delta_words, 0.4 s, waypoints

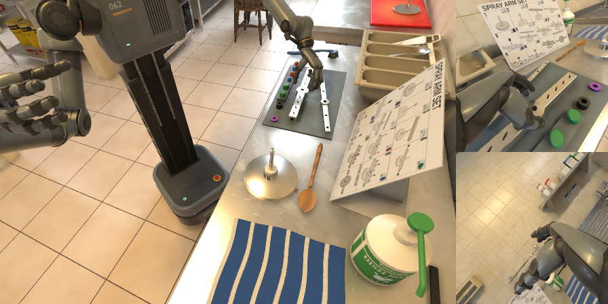R -271 179 308, 94 -11 31, 29 -18 -94, 96, tips 17 -13 122, 29 106 123, 6 107 125, -18 107 121. L 255 605 846, -30 91 -30, -71 0 71, 61, tips 17 -8 124, 27 -86 125, 6 -86 125, -13 -40 67. Base. Camera 1529, -7 76 64, 100 9 0

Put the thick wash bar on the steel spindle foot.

R near 1t500500500 L right 1 down 30 tipaway 0 open 1t500500500i500499500m500500500r500500501 B500500500
